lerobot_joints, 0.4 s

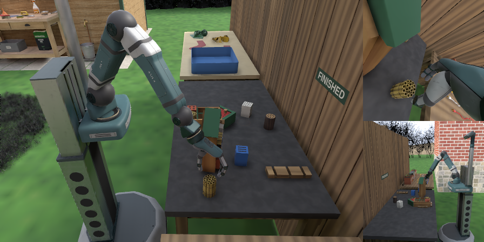R joints 37 27 121 -6 -18, 481 -310 949, -7 -18 -98, 92 -38 0, 58, tips 15 10 124, 21 83 126, 4 83 125. Torso joints 668. Base. Camera 334 -942 1599, 6 83 -55, 100 -9 -3
{"j1.pos": 36.7, "j2.pos": 26.9, "j3.pos": 121.0, "j4.pos": -6.2, "j5.pos": -18.0, "grip.pos": 61, "thumb_x.pos": 14.8, "thumb_y.pos": 10.0, "thumb_z.pos": 124.3, "index_x.pos": 21.1, "index_y.pos": 83.2, "index_z.pos": 125.5, "middle_x.pos": 3.9, "middle_y.pos": 83.1, "middle_z.pos": 125.3, "t1.pos": 668.0, "forward.pos": 0.0, "left.pos": 0.0, "turn_left.pos": 0.0}

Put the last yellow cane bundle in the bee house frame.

{"j1.pos": 36.8, "j2.pos": 30.0, "j3.pos": 121.2, "j4.pos": -9.5, "j5.pos": -18.0, "grip.pos": 66, "thumb_x.pos": 14.8, "thumb_y.pos": 8.0, "thumb_z.pos": 124.3, "index_x.pos": 21.1, "index_y.pos": 86.2, "index_z.pos": 125.5, "middle_x.pos": 3.9, "middle_y.pos": 86.1, "middle_z.pos": 125.3, "t1.pos": 668.0, "forward.pos": 0.1, "left.pos": 0.0, "turn_left.pos": 0.0}
